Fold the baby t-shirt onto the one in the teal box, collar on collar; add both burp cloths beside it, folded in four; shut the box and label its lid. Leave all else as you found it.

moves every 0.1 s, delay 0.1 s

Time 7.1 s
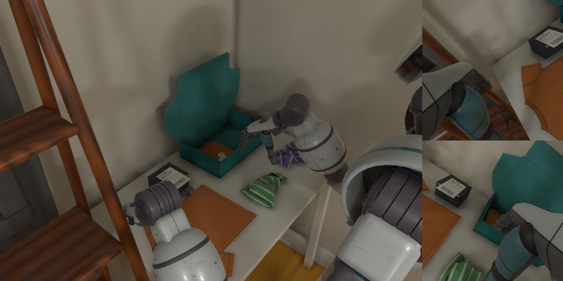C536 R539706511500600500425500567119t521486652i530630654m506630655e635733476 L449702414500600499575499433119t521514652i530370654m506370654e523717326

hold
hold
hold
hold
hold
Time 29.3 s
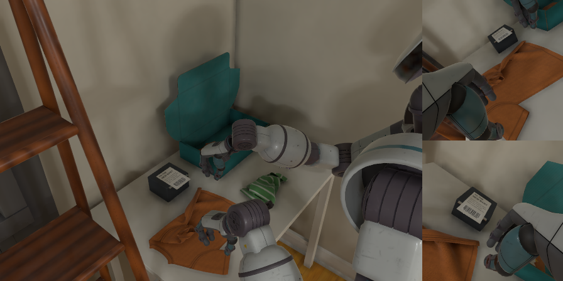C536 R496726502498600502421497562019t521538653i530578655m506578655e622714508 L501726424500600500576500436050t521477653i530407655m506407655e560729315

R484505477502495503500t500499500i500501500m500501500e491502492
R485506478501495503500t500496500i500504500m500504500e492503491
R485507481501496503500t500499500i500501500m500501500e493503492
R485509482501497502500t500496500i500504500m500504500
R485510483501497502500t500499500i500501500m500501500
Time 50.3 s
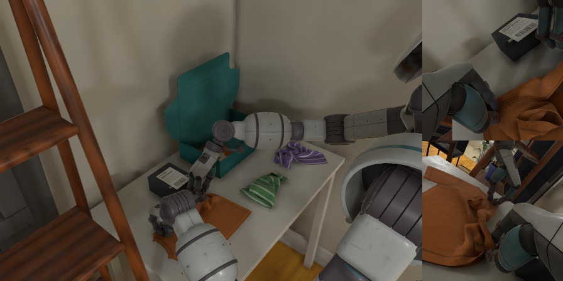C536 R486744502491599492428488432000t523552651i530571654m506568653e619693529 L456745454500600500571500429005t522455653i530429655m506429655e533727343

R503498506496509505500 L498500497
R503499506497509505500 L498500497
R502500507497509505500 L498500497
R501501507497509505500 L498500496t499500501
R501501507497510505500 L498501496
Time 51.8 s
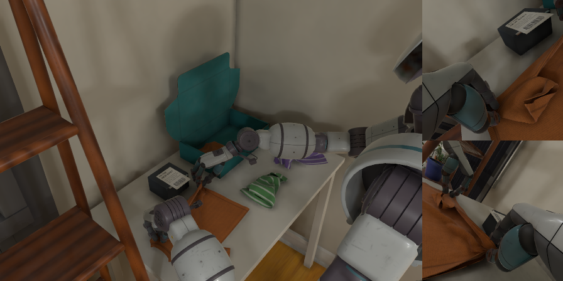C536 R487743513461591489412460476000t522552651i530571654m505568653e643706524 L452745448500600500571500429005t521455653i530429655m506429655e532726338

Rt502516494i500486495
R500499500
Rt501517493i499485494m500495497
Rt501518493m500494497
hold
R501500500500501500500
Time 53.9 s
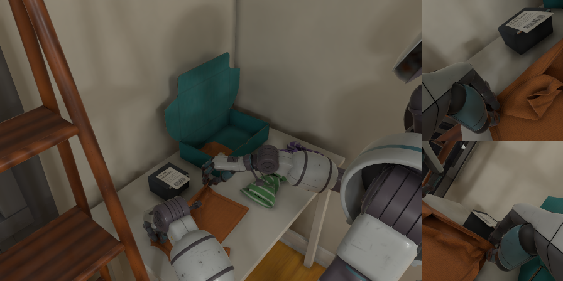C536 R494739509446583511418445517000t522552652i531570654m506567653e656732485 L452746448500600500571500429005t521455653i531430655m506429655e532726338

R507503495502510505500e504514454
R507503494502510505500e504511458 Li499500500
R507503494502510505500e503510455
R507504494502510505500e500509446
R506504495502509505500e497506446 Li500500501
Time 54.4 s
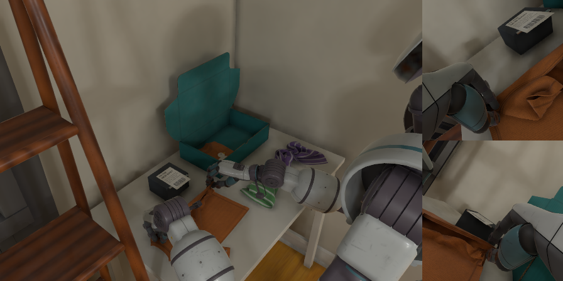C536 R498740506442578523428437529000t522552652i531570654m506567653e657739462 L452746448500600500571500429005t521455653i530430654m506429655e532726338

R505503495501508504500e496503455
R504502498501505502500e497502470
Re498501485
R500501500
L500500500
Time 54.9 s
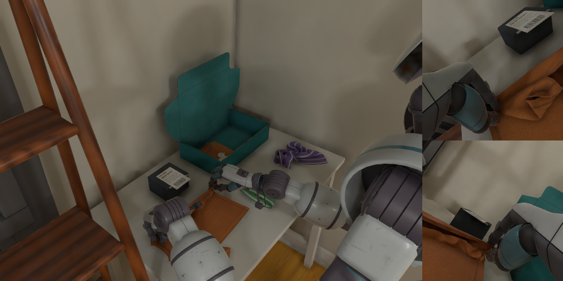C536 R500741505441574531435433535000t522552652i531570654m506567653e656741443 L452746448500600500571500429005t521455653i530430655m506429655e532726338

hold
Li500499499
hold
R500499500
hold
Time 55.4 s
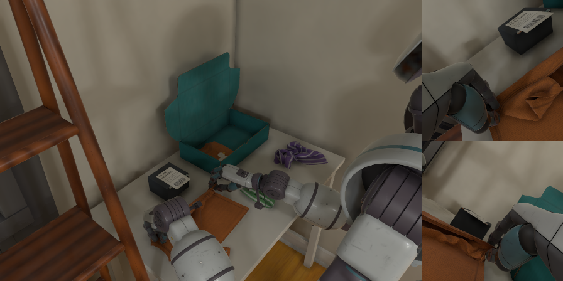C536 R500742504441574531435433535000t522552652i531570654m506567653e656741442 L452746448500600500571500429005t521455653i530429654m506429655e532726338

Li500499500
Lt500496499i500501499m500502499
Lt501493498i500504499m500503499
Lt501490497i500506498m500504498
R498502502
R495504504 Lt499506502i500497502m500497501
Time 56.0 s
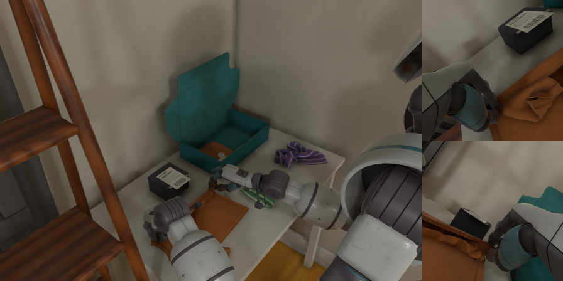C536 R500741504441574531435433535000t522552652i531570654m506567653e656741442 L452746448500600500571500429000t522448651i530432653m506432653e532726338

R494505505
R495505505 Li500497502
R497504503 Lt500503501
hold
hold
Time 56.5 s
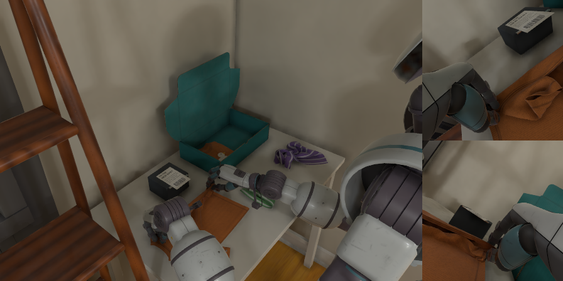C536 R497743507441574531435433535000t522552652i531570654m506567653e653741444 L452746448500600500571500429005t521454653i530429655m506430654e532726338

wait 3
Li499500500
Rt502516494i499486495m501495498 L500500500
Rt501507497i499491497m500499499 Li500501499
Rt499495501i499500500m500504501 Lt500501500i500500499m500499500
Rt499492501i499502500m500506501 L500499500
R501499500t499491502i500503500m500506501 Li500498500m500499500
Rt500492501i500506500m500506501 L500498500
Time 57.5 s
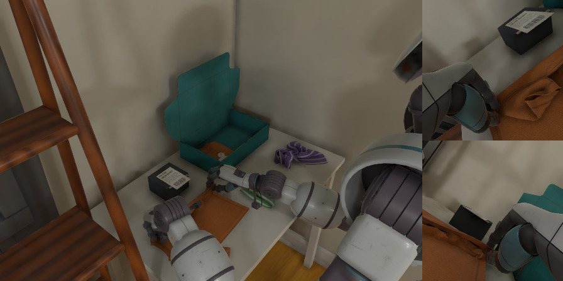C536 R498743507441574531435433535007t521544653i530572654m506572654e654741444 L452745448500600500571500429007t521456653i529428654m506429654e532726338

R501499500t500496500i500503500m500503500 L500498500t500501500m500499500
R501498501t500495500i500505500m500504500 L500497500
R502498500t500498500i500502500m500502500 L500496500i500499500m500498500
R504498499499500498500t500496500i500505500m500504500 L500495500
R508497497499500497500i500503500 L500493500t501502500i500499500
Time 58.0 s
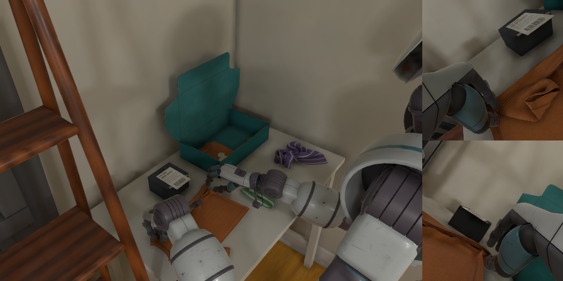C536 R498743507441574531434433535019t521539653i530577654m506578655e654741444 L452744448500600500571500429009t521457653i530427654m506427654e531726339

R513496495499500497500t500496500i500504500m500504500e512500505 L500490500
R517496493498500497500i500502500m500502500e517499511 L500488500i500499500m500499500
R517495492497500496500t501497500i500503500m500503500e518498518 L501487500t500501500i500499500
R514493491497500493500t501497500m500503500e513497526 L503487499t500502500i500497500m500497500
R512491490495500490500t500497500i500503500m500503500e506496534 L506487498t500502500
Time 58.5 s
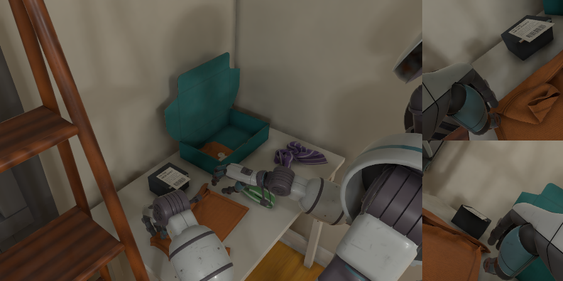C536 R507740502448580528429440538030t521533653i530583654m506583654e662740451 L453737448500600500571500429014t521459653i530425654m506425654e529725339

R510488489494500489500t500497500i500503500m500503500e500495539 L511486497t500503500i500497500m500497500
R510487489494500488500t500497500i500503500m500503500e495494541 L516486495m500498500
R511486489494500487500t500497500i500503500e489494535 L519486494t500503500i500498500m500497500
R510485489493500487500t500497500i500503500m500503500e484495523 L521487492t500503500i500498500
R509486489493500488500t500497500i500503500 L522488492t500503500i500497500m500498500
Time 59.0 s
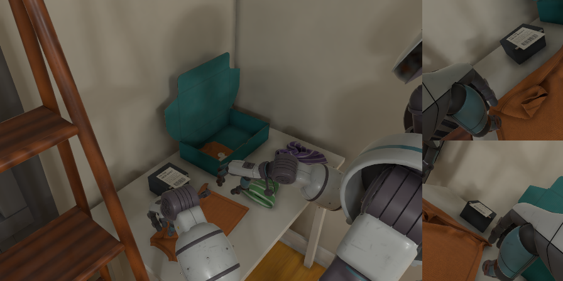C536 R512735497464591520420459543038t521529653i530587654m506587654e661738466 L460731445500600500571501430021t521463653i530422654m506421654e531725337

R508487488493500487500t500497500m500503500 L521490491t500503500i500497500m500497500
R507489487494499487500t500497500i500502500e474497512 L521491491i500497500
R505489487494499487500i500502500m500502500e474493523 L522491490t500504500i500496500m500496500
R504490487494500487500t500497500i500503500m500503500e473492523 L523492489t500502500i500498500m500498500
R503489486493500488500e470491519 L525492488t500504500i500496500m500496500
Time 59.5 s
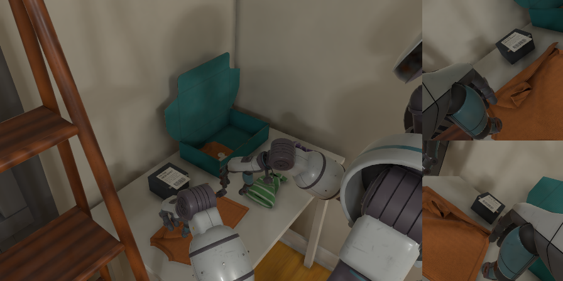C536 R517729490485598509413482546045t521525653i530591654m506591655e650736474 L471725440499600500571501430031t521467653i530416654m506416654e535726331

R503491486494500489500i500502500m500502500e473491518 L523494489500501499500i500498500m500498500
R502493489495500491500e478491517 L518496491t500504500i500496500m500496500
R500496493497500494500e485493512 L511498494
L505500497499500500500
R500499500
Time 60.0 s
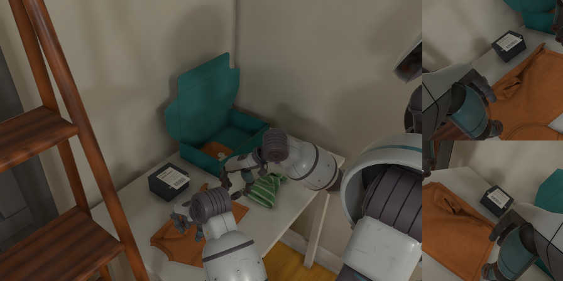C536 R519726484500600500412500547049t521523653i530593654m506593655e639732483 L480723434500600500571500429040t521472653i530412654m506412654e540726325

hold
hold
R501500500500503500500 L503500499
R502500500500506500500 L508501497500498500500
R503501499500510500500e499500501 L513503495500497500500
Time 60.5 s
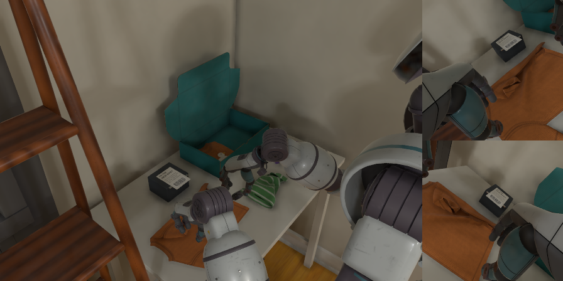C536 R519725484500600500413500550049t521523653i530593654m506593655e639731483 L481723434500600500571500429040t521472653i530412654m506411654e540726325

R504502499500512500500e499497508 L515505493500496500500t501501500
R504503500500514500500e499499503 L516506493500496500500
R504505500500514500500i500499500m500499500 L515507494500496500500i500499500m500499500
R503506499501514500500 L515507494500496500500t500501500
R503506498501514500500 L514508494500495500500
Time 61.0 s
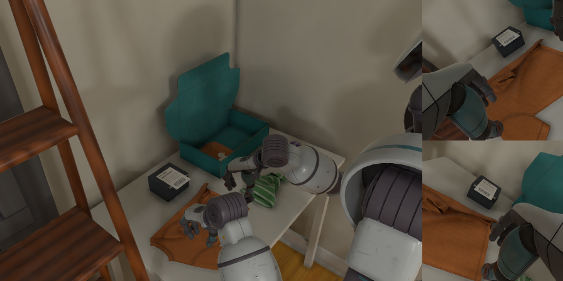C536 R521727484499600500427500569049t521523653i530593654m506593655e638732482 L489726431499600500576501435041t522473653i530411654m506411654e549728322

R503507499501514500500 L512509495500495500500t500501500
R502508500500514500500 L511509496500496500500t500501500i500499500m500499500
R502509499500514500500t501504500i500498500m500499500 L510509496500496501500
R502509499501514500500t500501500i500499500 L510510496500496501500t500501500
R502509499501513500500 L509511496500496500500
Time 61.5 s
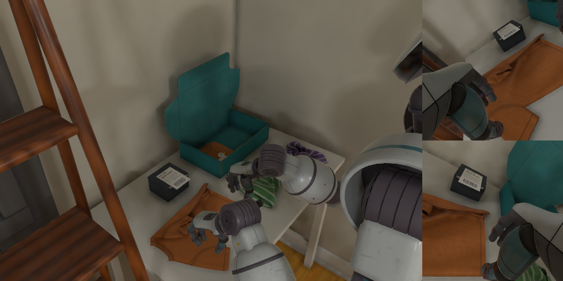C536 R522732483499600501450499586046t521525653i530591654m506592655e636735472 L495731428499600501581502442044t521474653i530410654m506410654e560730318

R501509499501513500500e495502488 L508511497500496500500
R501511499500513500500e495502489 L507511498500496500500
R501511499501511500500 L506512499500497500500
R501513499501509500500 L505513499501497501500
R500515499501507500500 L504514499
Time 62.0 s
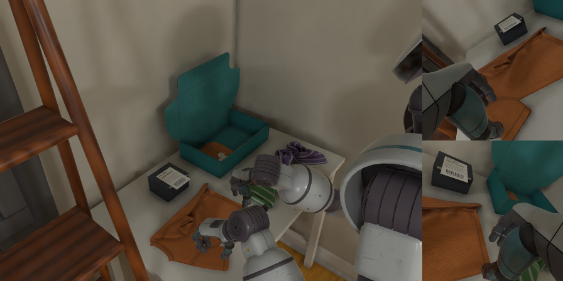C536 R523737483499600502468498595046t521525653i530591654m506591654e634736467 L499737427499600501585502447044t521474653i530410654m506410654e567731317

R500517498501507500500 L504516498500498501500
R500518499501506500500 L503516499
R500516499501505500500 L502514500
R500512499501504500500 L502510500501499500500
L501505500
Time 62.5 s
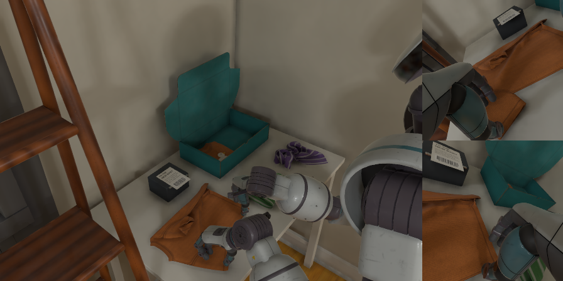C536 R523745482499600503478497598046t521525653i530591654m506591654e635737461 L500744426497600501586503449044t521474653i530410654m506410654e573731315

R500502500
hold
hold
L500501500
R500501500 L500502500
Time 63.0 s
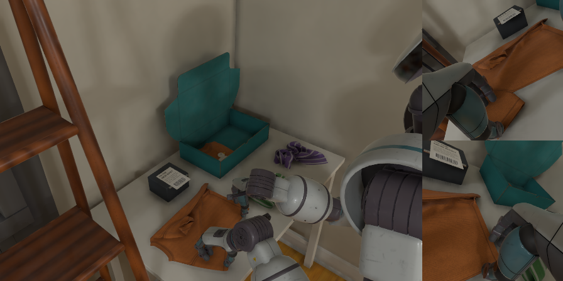C536 R523746482499600504479496598046t521525653i530591654m506591654e636737460 L500745426497600502586503450044t521474653i530410654m506410654e575731315

hold
R500501500
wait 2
R500501500 L500501500
R500502500 L500502500
hold
